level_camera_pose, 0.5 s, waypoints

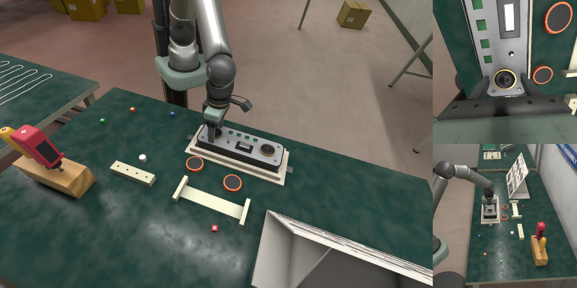R 29 484 475, 0 100 0, -37 0 -93, 69. Base. Camera 550, 5 76 65, 100 -6 0
R507621369500600500463500407069 B500500500

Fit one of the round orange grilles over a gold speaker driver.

R508615366500600500463500407069
